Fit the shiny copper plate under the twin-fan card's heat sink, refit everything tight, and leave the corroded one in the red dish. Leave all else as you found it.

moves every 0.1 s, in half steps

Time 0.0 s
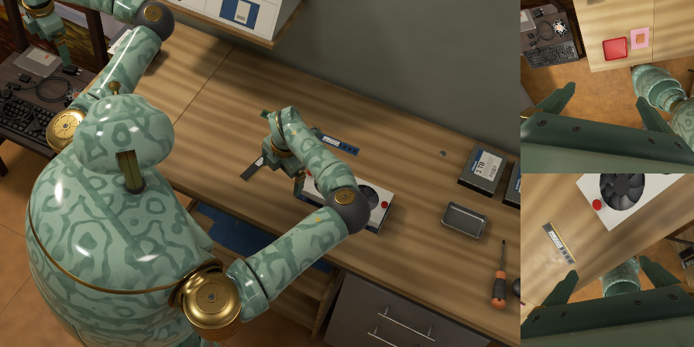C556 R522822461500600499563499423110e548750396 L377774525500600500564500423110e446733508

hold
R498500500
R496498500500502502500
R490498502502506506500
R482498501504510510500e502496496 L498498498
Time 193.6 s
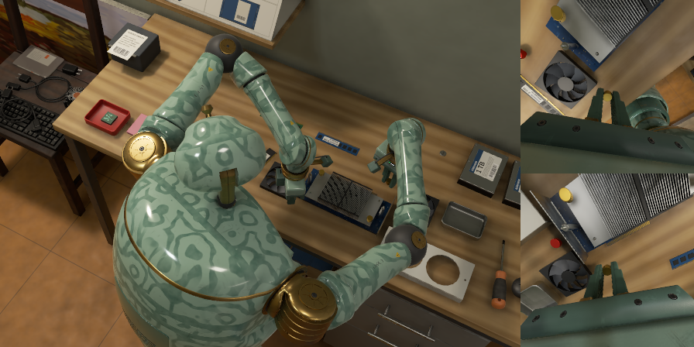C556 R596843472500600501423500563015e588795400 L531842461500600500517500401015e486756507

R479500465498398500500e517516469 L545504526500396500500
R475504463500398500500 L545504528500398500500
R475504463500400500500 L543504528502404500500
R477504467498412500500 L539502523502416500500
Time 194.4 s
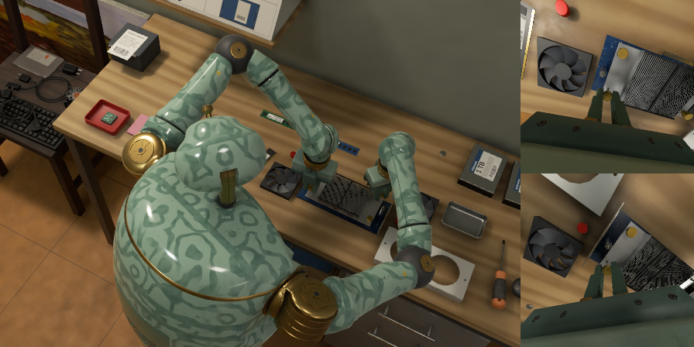C556 R590844462500600501405500469015e592802390 L544843469500600500592500461015e491751502

R500500498 L500500498
R502508498 L500508500
R502516498 L502516500
R500520500 L502518500
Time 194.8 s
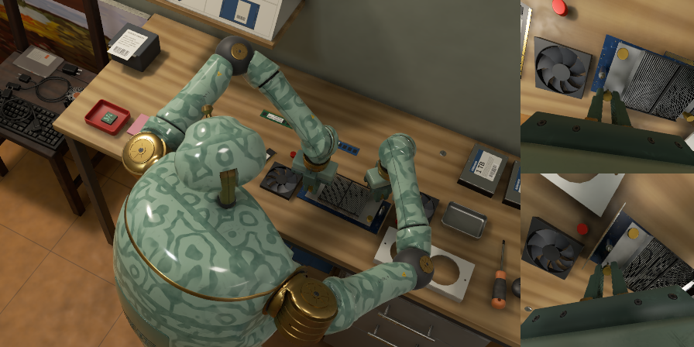C556 R590846462500600500405500469015e592803390 L544845469500600500592500461015e492753502

R500518500500500500500 L500516498
L498514498
hold
hold
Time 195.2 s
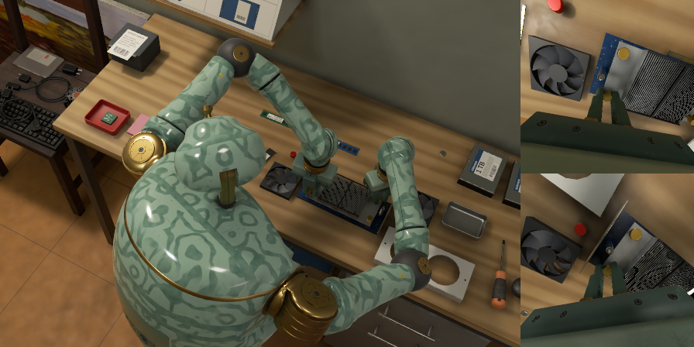C556 R590848461500600500405500469015e591804390 L544847469500600500592500461015e492754502

R500500500500550500500 L500504500500550500500
R500500500500600500500 L500504500500600500500
R500500500500618500500 L500504500500620500500
R500500500500618500500 L502504500498620500500
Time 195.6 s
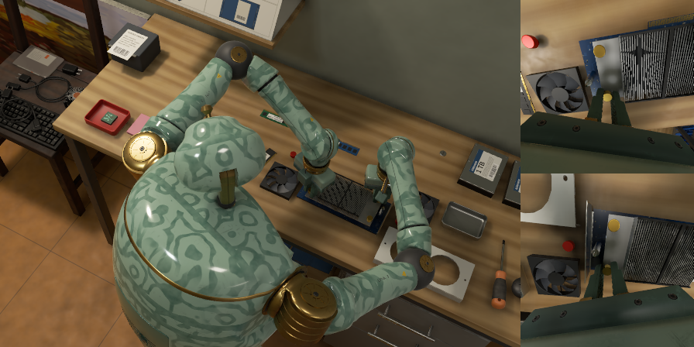C556 R590848461500600500404500527015e593801390 L544847469500600500555501417015e491759504

R500500500502618502500 L502504498498620500500
R500500500502620502500 L502504498498622498500
R500500500500620502500 L502502498498622498500
R498500500500618500500 L502502498498620498500
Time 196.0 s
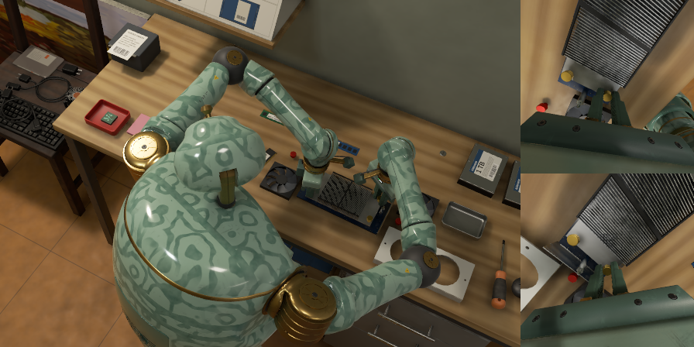C556 R590848462500600500461500592015e595797389 L544847469500600501469501405015e489767507

R498500500500618500500 L502502496498620500500
R498500500500618502500 L502502496498620500500
R498500500500620502500 L502500496498620498500
R498500500500618502500e502488500 L502500496496620498500
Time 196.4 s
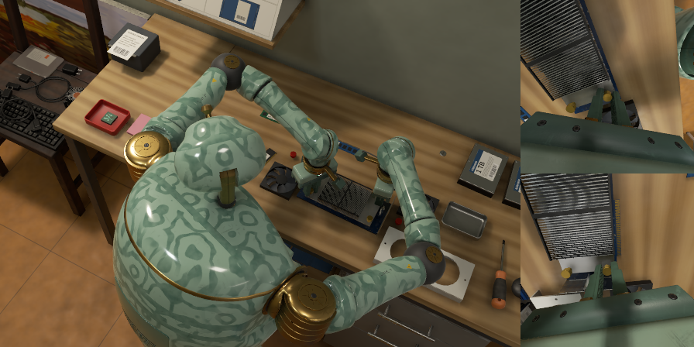C556 R590848462500600500547500588015e596793389 L544847469500600501407500464015e487774508

R498498500500620502500 L502498496496622500500
R498498500500618502500 L502498496498620498500
R498498500502618500500 L502496496498620498500
R498498500502620500500 L502496496498622498500
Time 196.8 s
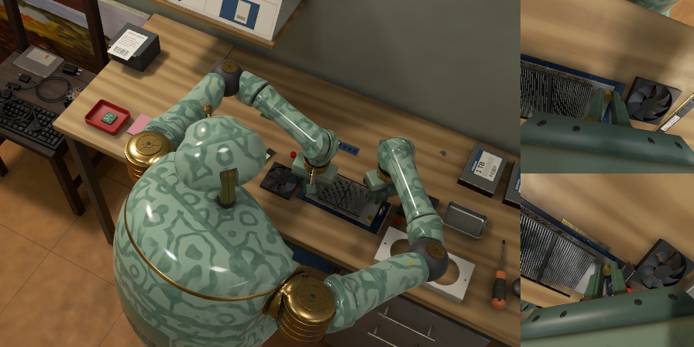C556 R590848462500600500598500519015e597789389 L544847469499600501414499551015e486780509

R498498500500620502500 L502494496498622498500
R498498500500618502500 L502494496498620498500
R498498500500618502500 L502492498498620498500
R498498500502610500500 L502492498498612498500
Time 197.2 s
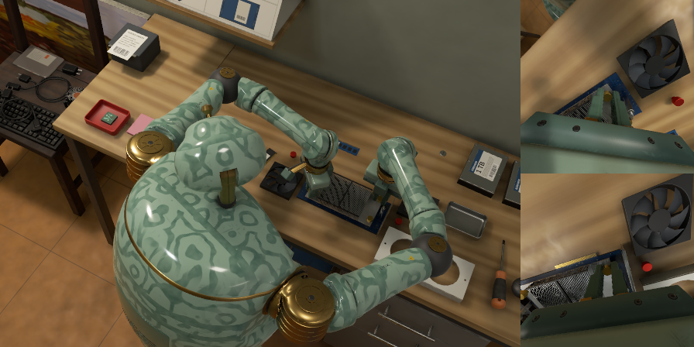C556 R590848462500600500576500435015e597784390 L544847469499600501486499599015e485787508

R498498500502570500500 L502492498498572498500
hold
R498498500500504500500
hold
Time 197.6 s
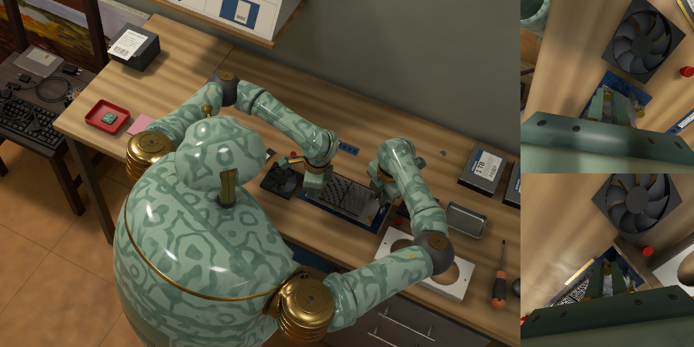C556 R590848462500600500552500414015e598783390 L544847469499600500517500599015e484789508

hold
R496496500
R496494500
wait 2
R496494500500448500510 L500494498500452500510
R498494500500398500500 L500494498502402500500
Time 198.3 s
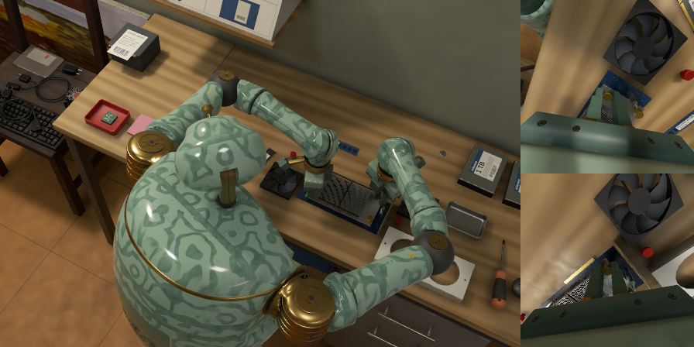C556 R590848462500600500563500422023e597783390 L544847469500600500504500600025e484788508

R500496500500380500500 L500496500502382500500
R500500498500382500500 L500498500500382500500
R500500500500382500500 L500498500500382500500
R500498500500382500500 L498498500500382500500
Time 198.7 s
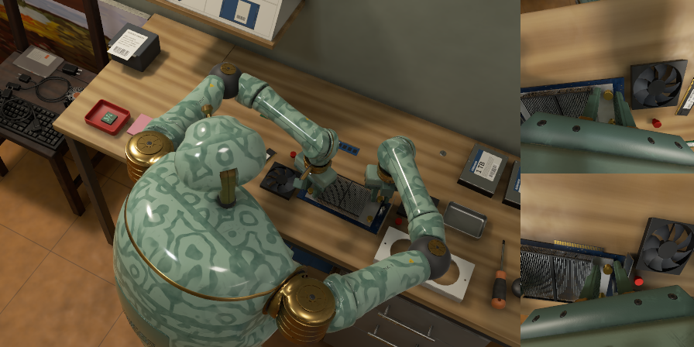C556 R590848462500600500600500500025e597788390 L544846469500600500425500566025e485781509

R500498500500380500500 L498498498500380502500
R500498498500382498500 L498500500500380502500
R500500498500380498500 L500498500502380500500
R500500500500382500500 L500498500502382500500
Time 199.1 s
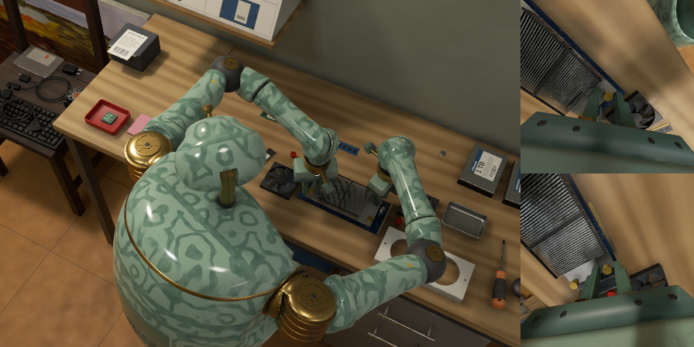C556 R590848462500600500562500579025e596793389 L544846469500600500402500481025e487774509

R498500500500380500500 L498498498500382502500
R498498500502382498500 L498500498500382502500
R500498500502380498500 L498498500502380500500
R500498498500380500500 L498498500502380500500
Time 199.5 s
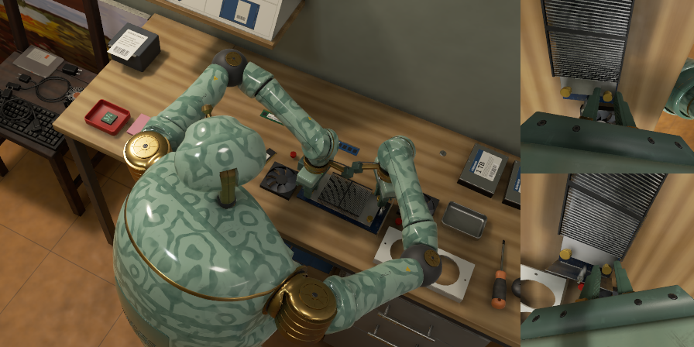C556 R590848462500600500476500597025e595797389 L544846469500600500453500412025e488768507

R498498498500382500500 L498498500500382500500
R498500500500380498500 L500500500500380500500
R500500500500382498500 L500500500500382502500
R500498500500390498500 L498498500500390502500
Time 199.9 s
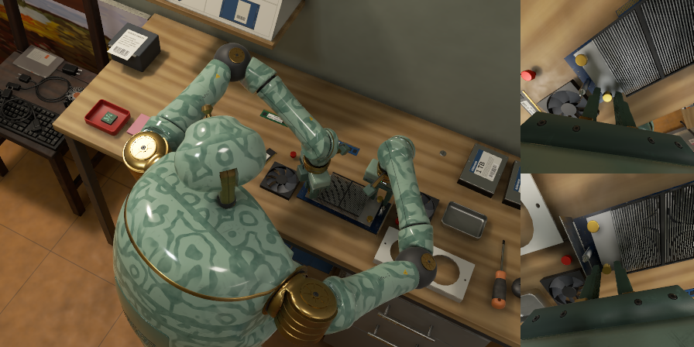C556 R590848462500600500409500542025e593801390 L544846469500600500540500408025e490761505

R500498500500432500500 L498498500502432500500
R498498500500476500500 L498498500502476500500
R498500498500496500500 L500498498500496500500
hold
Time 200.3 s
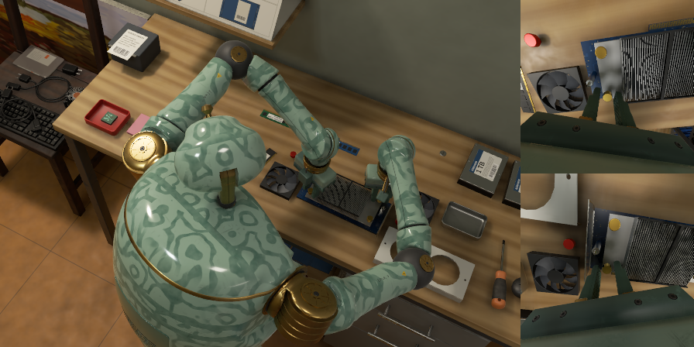C556 R590848462500600500401500513025e592802390 L544846469500600500566501425025e491758504

R500500498500508500485 L500500498500510500485
R500498500500550500500 L498500500500552500500
R500498500500596500500 L498498500498594500500
R500498500500616500500 L498498500498614500500
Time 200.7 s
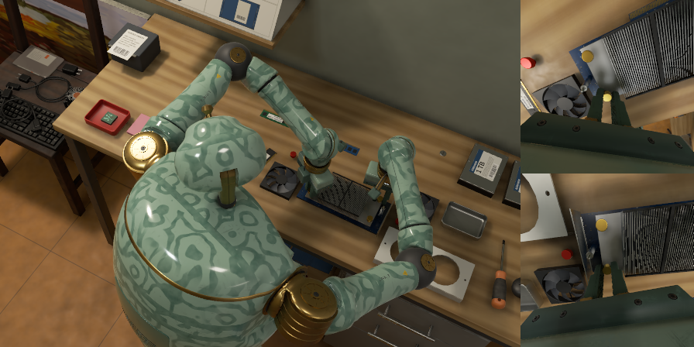C556 R590848462500600500412500547015e593800390 L544846469500600500534501406015e490761505

R500498500500618500500 L498498500498618498500e490528512
R500498500500620500500 L500498498498620498500
R500498500500620500500 L500498498498620500500
R500498500500620500500e506488498 L500498498498620500500
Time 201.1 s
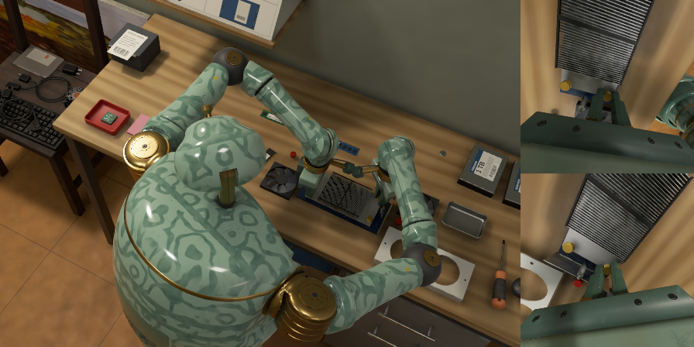C556 R590848462500600500482500598015e595796389 L544846469500600500448500415015e488768507

R498498500500618500500 L500498500498618500500
R498498500500618500500 L500498500498618498500
R498498500500618500500 L500498498498618498500
R498498500502618500500 L500498498500618498500
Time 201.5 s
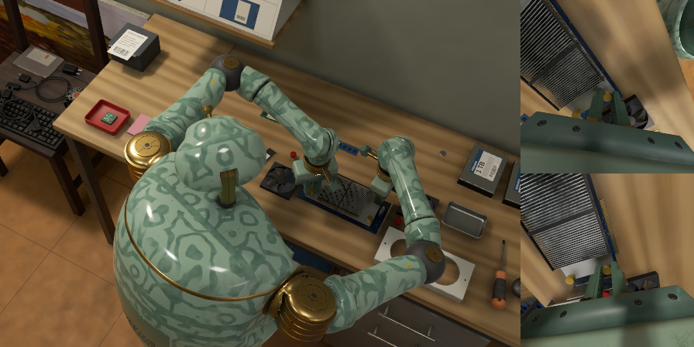C556 R590848462500600500565500576015e596792389 L544846469500600500401499487015e486775509

R498498500502620500500 L502498498500620498500
R498498500500618502500 L502498498498618498500
R498498500500618502500 L502498498498618498500
R498498500502618500500 L504498498498618498500
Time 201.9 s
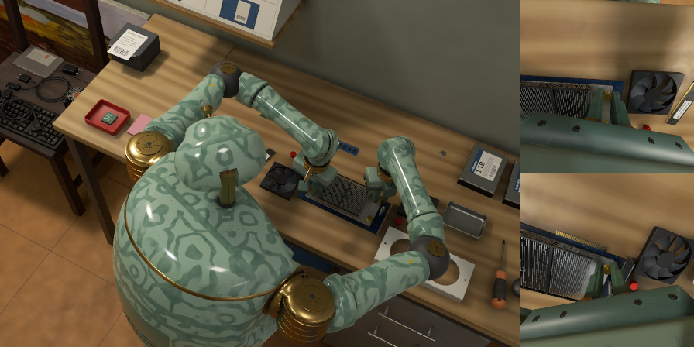C556 R590848462500600500600500496015e597788390 L544846469499600500428499570015e485782509

R498498500502618500500 L504498496498618498500
R498498500500620502500 L504496496498620498500
R496498500500610502500 L504496496498610498500
R496498500500570502500 L504498498498570498500
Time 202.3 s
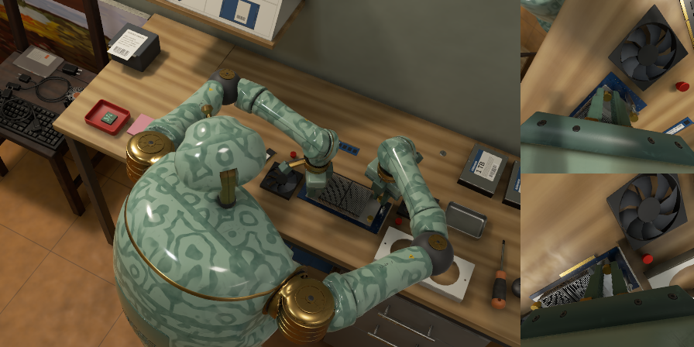C556 R590848462501600500561499421015e598783390 L544847469499600501506499600015e485788508

hold
hold
hold
R496498500502450500510 L502498496500450498510
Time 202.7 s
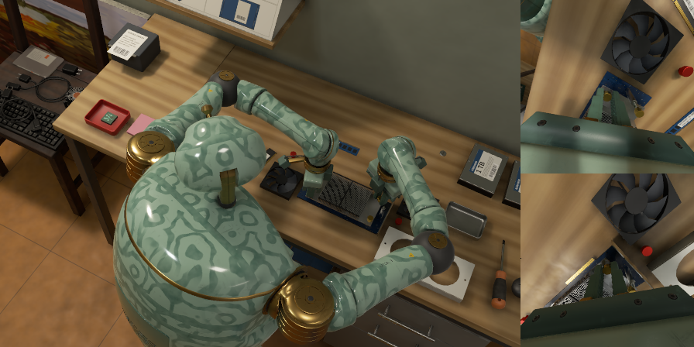C556 R590848462500600499552499414015e598782390 L544847469499600500518500598015e484789508

R496498500502400500500 L502498498500400498500
R498498498500380500500 L500498498500382498500
R498500498500378500500 L498498500500380500500
R500498500500382500500 L498498500500382502500
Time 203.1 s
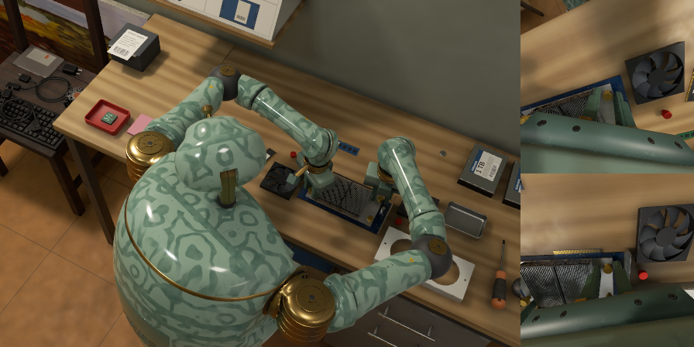C556 R590848462500600500598500479025e597787389 L544846469500600500441500581025e485783509

R500498500500382498500 L500500498500380502500
R498500500500382498500 L500500498502380500500
R498500500500380498500 L498498500502380500500
R500498500500382500500 L498498500500384500500
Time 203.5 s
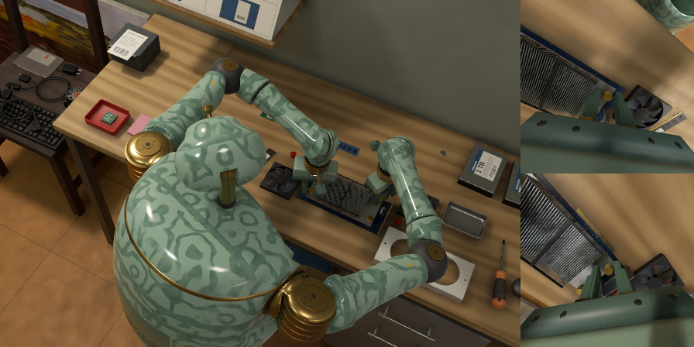C556 R590848462500600500577500563025e596792389 L544846469500600500400500503025e486776509

R500498498500382500500 L500498500500382502500
R500500498500382498500 L500498500500382502500
R500500500500382498500 L498500498502382500500
R498500500500382498500 L498500498502382500500
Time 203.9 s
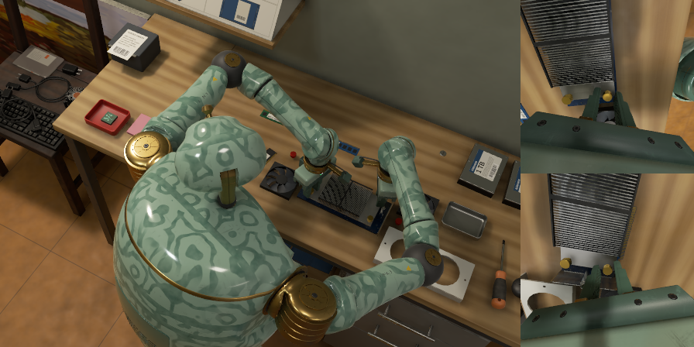C556 R590848462500600500499500600025e595796389 L544846469500600500435500424025e488770508

R498498500500380498500 L498498500500382500500
R500498500500380500500 L498498500500380502500
R500498500500380500500 L498498500500380502500
R500500498500382498500 L500500500502382500500
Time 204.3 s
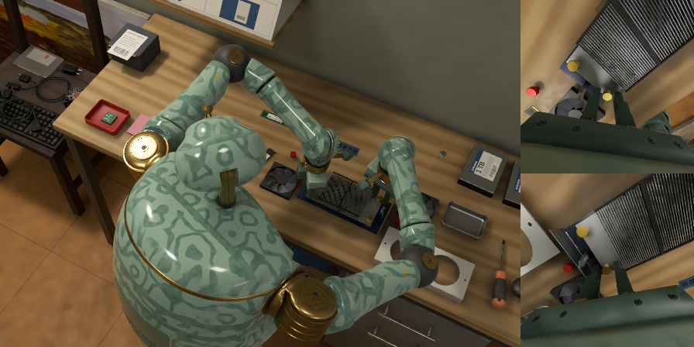C556 R590848462499600500421500562025e593800390 L544846469500600500518500402025e490763506

R500498498500388498500 L498500500502388500500
R498498498500430500500 L498498500500430500500
hold
R498500500
